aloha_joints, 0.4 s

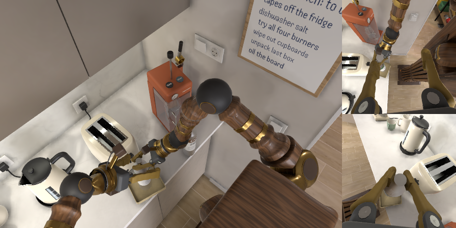R joints 132 -11 12 116 134 -44 11, 492 6 1164, 47 67 -57, 82 -57 -1, 16. L joints 144 46 55 117 -16 -46 145, 372 56 1403, -7 -77 -64, -94 -16 29, 100. Torso joints 613. Camera 84 209 2101, 40 -41 -82, -74 -67 -4
[2.505, 0.799, 0.964, 2.037, -0.274, -0.802, 2.534, 1.00, 2.305, -0.196, 0.206, 2.030, 2.334, -0.766, 0.194, 0.16, 0.613]

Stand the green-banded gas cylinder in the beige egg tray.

[2.505, 0.798, 0.964, 2.038, -0.274, -0.800, 2.535, 1.00, 2.221, -0.199, 0.193, 2.011, 2.386, -0.807, 0.092, 0.00, 0.613]
